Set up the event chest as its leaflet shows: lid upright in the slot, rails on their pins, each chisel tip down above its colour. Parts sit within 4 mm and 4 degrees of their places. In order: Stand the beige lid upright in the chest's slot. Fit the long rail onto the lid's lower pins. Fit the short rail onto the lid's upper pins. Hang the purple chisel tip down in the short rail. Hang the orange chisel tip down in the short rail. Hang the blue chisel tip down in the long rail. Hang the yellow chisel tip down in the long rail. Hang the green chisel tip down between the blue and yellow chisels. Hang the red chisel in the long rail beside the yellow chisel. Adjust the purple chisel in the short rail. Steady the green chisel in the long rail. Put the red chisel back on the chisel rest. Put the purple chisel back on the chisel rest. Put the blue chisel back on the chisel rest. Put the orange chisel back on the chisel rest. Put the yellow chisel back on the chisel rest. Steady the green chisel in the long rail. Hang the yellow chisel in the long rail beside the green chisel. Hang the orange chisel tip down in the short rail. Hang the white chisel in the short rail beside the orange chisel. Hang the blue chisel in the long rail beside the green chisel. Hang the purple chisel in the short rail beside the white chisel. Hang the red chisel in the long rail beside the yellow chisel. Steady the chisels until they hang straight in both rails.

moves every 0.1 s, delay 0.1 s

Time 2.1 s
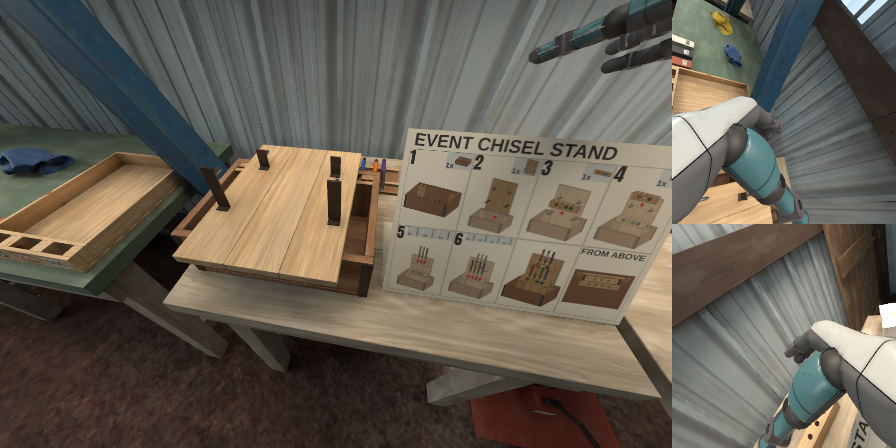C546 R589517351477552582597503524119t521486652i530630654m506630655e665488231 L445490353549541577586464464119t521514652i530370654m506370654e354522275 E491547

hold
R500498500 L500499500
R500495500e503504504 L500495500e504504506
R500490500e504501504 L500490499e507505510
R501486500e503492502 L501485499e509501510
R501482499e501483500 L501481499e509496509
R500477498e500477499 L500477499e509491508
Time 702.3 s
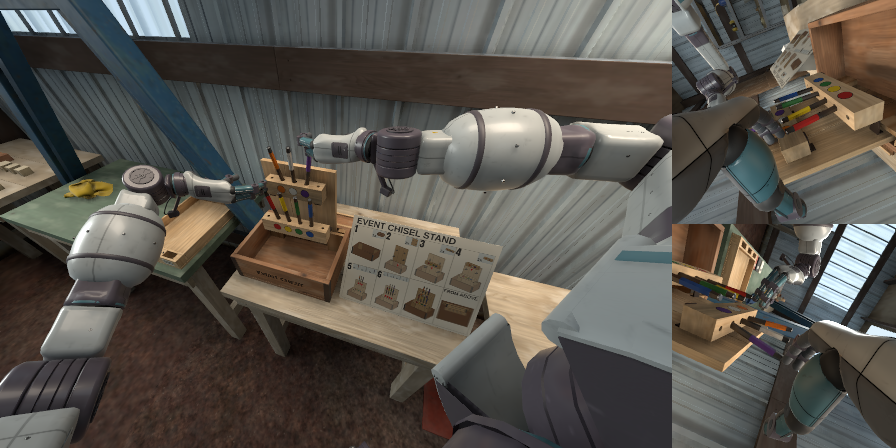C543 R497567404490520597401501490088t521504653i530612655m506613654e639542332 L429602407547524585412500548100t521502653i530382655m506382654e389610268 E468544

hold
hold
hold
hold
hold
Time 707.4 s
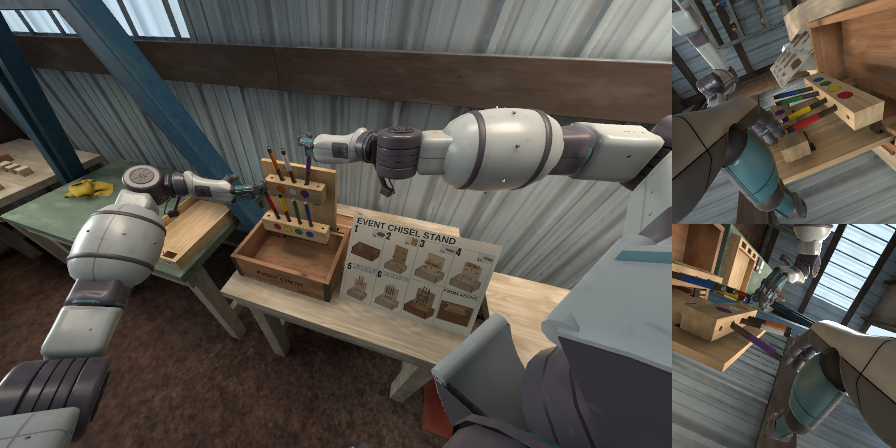C543 R497567404490520597401501490089t521504653i530612655m506613654e639542332 L429602407547524585412500548100t521502653i530382655m506382654e389610268 E468544

hold
hold
hold
hold
hold
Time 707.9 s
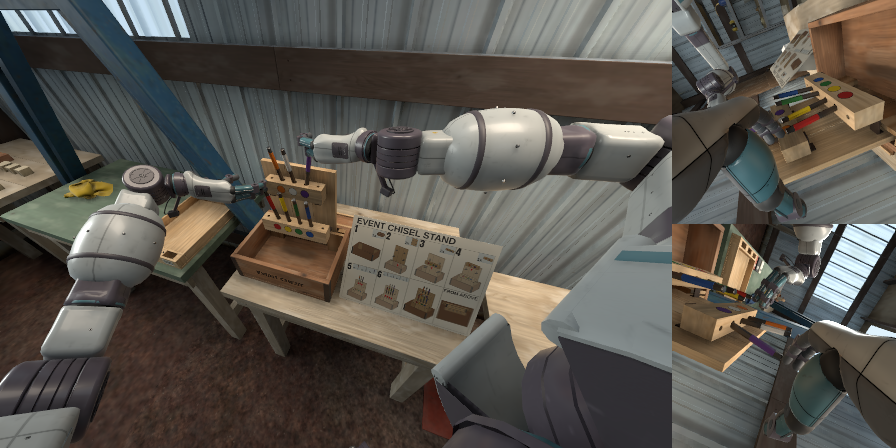C543 R497567404490520597401501490089t521504653i530612655m506613654e639542332 L429602407547524585412500548100t521502653i530382655m506382654e389610268 E468544

hold
hold
hold
hold
hold
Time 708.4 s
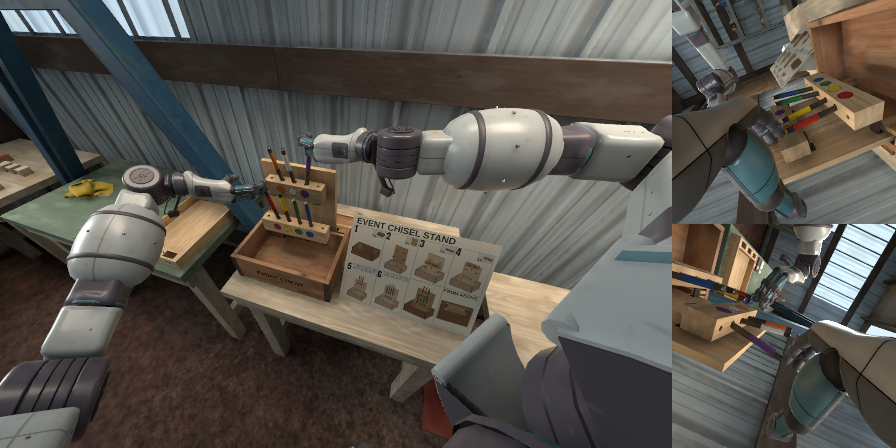C543 R497567404490520597401501490089t521504653i530612655m506613654e639542332 L429602407547524585412500548100t521502653i530382655m506382654e389610268 E468544

hold
hold
hold
hold
hold
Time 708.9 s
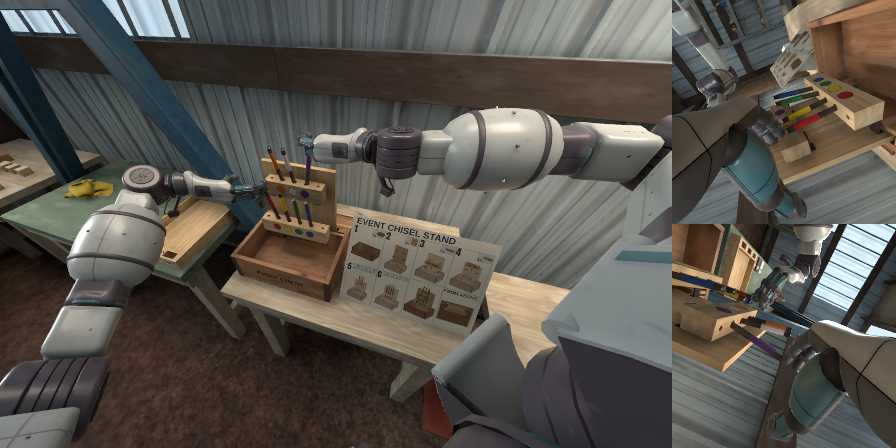C543 R497567404490520597401501490089t521504653i530612655m506613654e639542332 L429602407547524585412500548100t521502653i530382655m506382654e389610268 E468544

hold
hold
hold
hold
hold
hold
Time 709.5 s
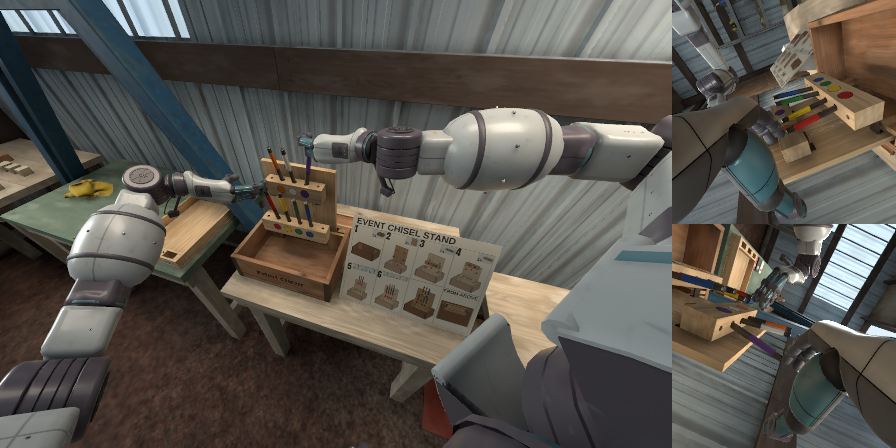C543 R497567404490520597401501490089t521504653i530612655m506613654e639542332 L429602407547524585412500548100t521502653i530382655m506382654e389610268 E468544

hold
hold
hold
hold
hold
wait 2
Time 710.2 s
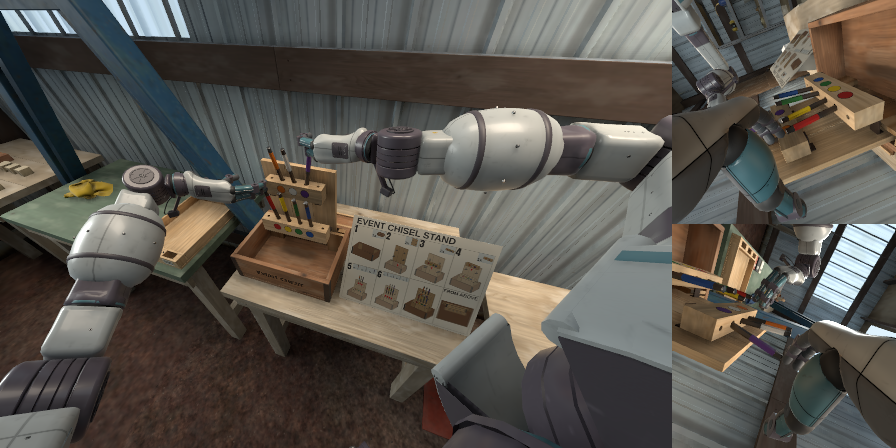C543 R497567404490520597401501490089t521504653i530612655m506613654e639542332 L429602407547524585412500548100t521502653i530382655m506382654e389610268 E468544

hold
hold
hold
hold
hold
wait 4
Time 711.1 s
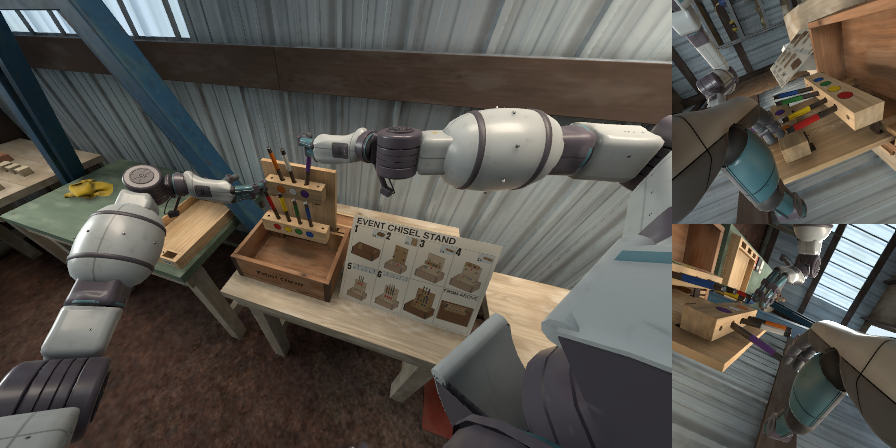C543 R497567404490520597401501490089t521504653i530612655m506613654e639542332 L429602407547524585412500548100t521502653i530382655m506382654e389610268 E468544

hold
hold
hold
hold
hold
hold
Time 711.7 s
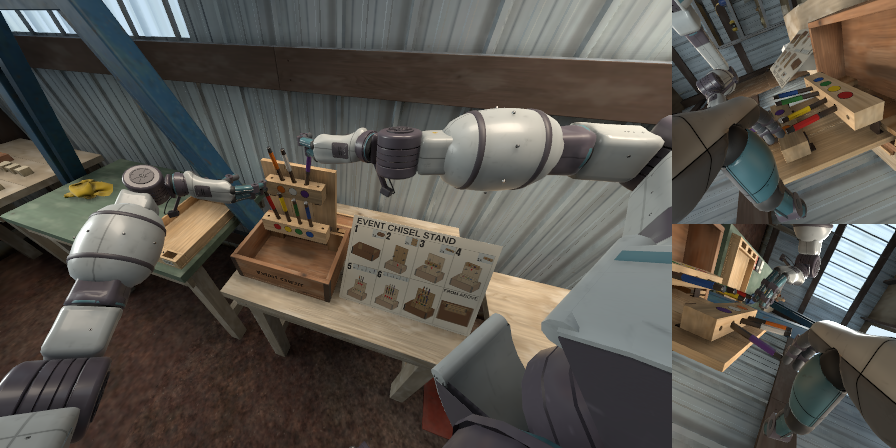C543 R497567404490520597401501490089t521504653i530612655m506613654e639542332 L429602407547524585412500548100t521502653i530382655m506382654e389610268 E468544

hold
hold
R500502500 L500502500
R500503500 L500504500
R500503500 L500504500
R498502500 L502502500
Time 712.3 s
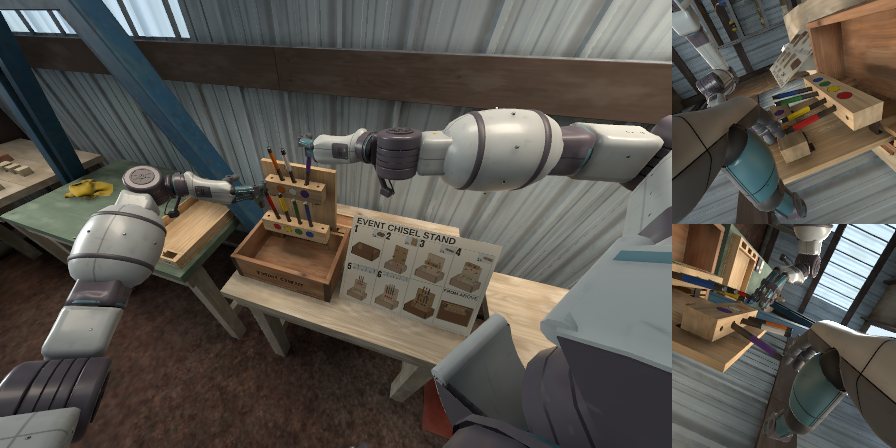C543 R497567404490520598401501490089t521504653i530612654m506613654e639542332 L429603407547524585412500548100t521502653i529382655m506382654e390610268 E468544

R490500496e491495509 L512500500i501500500
R482499492i501500500e486493515 L521498499
R483499492 L520498500i502500500
R490501495 L512500500
R497501498
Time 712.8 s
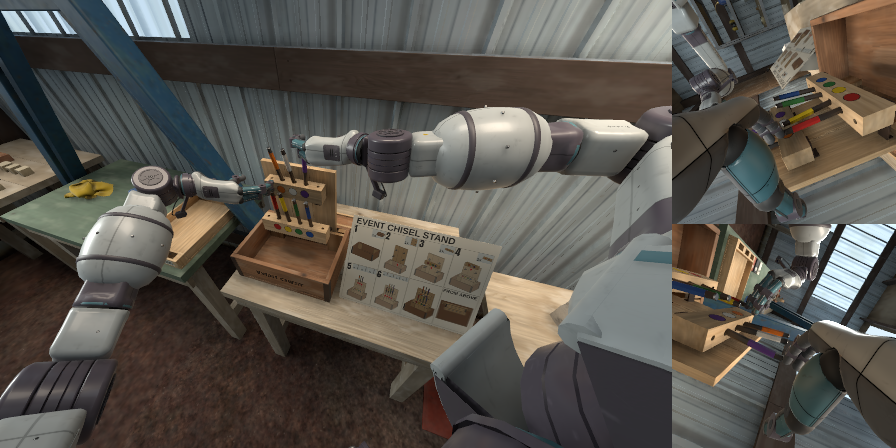C543 R491567401490520598400500490088t521504653i529612654m506613654e634541337 L436602407547524585412501548100t521502653i529382655m506382654e391612268 E468544

R499500499
R500499500 L497500500
R500498501 L494501499
R500495501 L493501499
R499494500
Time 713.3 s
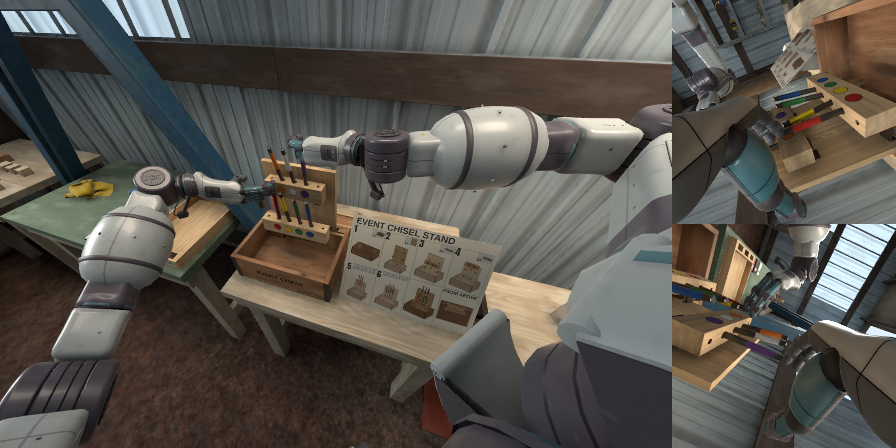C543 R491567401490520597401501490088t521504653i530612654m506613654e634541338 L435602407547524585412501548100t521502653i529382655m506382654e391612268 E468544

R499495500 L498499500i502500500
R500498500 L500497500
L500495500
L500494500
Li499500500
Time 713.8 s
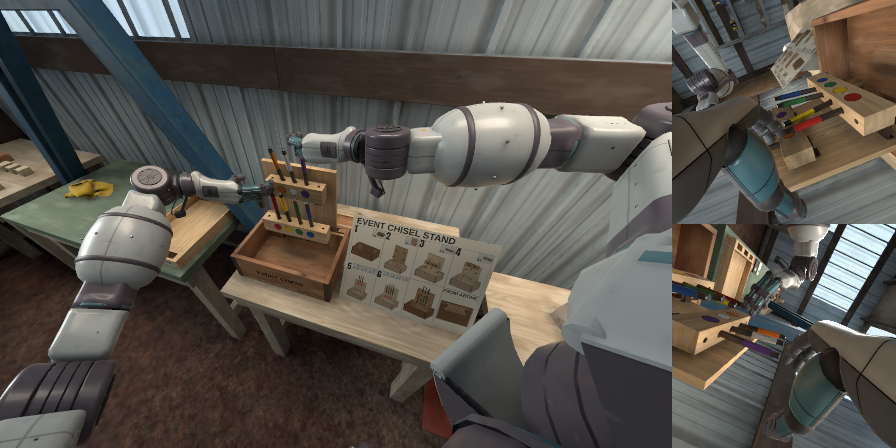C543 R491565401490520597401501490088t521504653i530612655m506613654e634540337 L435602406547525585412501548100t521502653i531382655m506382654e391612268 E468544

hold
L500500500
hold
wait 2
R499498500500501500500i500499500 L501498500t500498500
R498495500t500503500i500497500m500499500 L502496499t500493501i500503501m500502500
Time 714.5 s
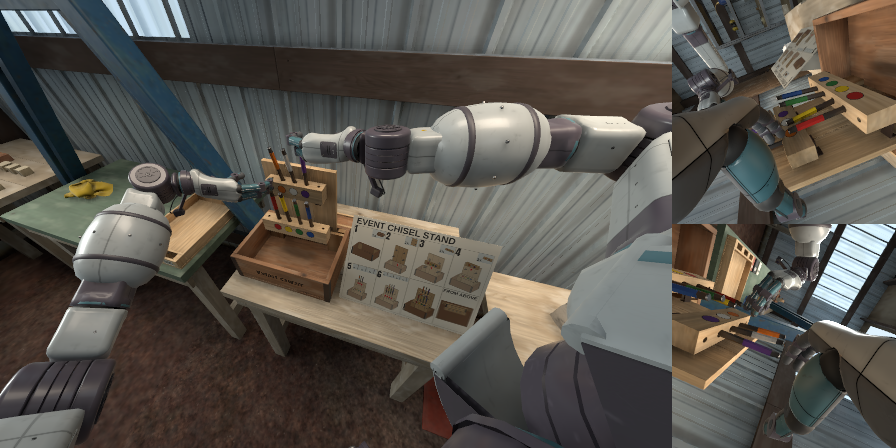C543 R491565401490520597401501490088t521504653i530612655m506613654e634540337 L435600406547524585412500548100t521502653i530382655m506382654e390611268 E468544

R495493500499502501500t500501500i500498500 L505494497500499499500t500497500i500502500m500501500
R493494500499503502500t500504500i500496500m500495500 L507494496499498499500t500496500i500504500m500505500
R491496500499504502500t500505500i500495500m500495500 L510496495499498498500t500496500m500505500
R489497500498504502500i500494500m500495500 L511497494499499498500t500495500i500504500m500505500
R487499501498505503500t500504500i500495500m500495500 L513500493499499498500t500495500i500504500m500505500
